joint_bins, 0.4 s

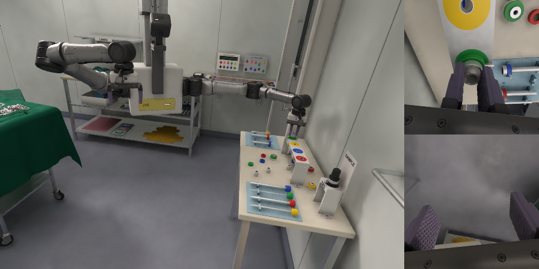R joints 128 38 -104 98 -59 96 -122, 486 -181 1184, 0 0 -100, 0 -100 0, 94. L joints 84 78 -79 68 87 -94 -54, 462 689 964, 1 1 -100, -68 -73 -1, 21. Torso joints 258. Base. Camera 1377 -204 1464, -84 33 -43, 33 94 7

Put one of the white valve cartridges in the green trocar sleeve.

128 128 128 128 128 128 128 255 127 128 128 128 128 128 128 0 128 128 128 128
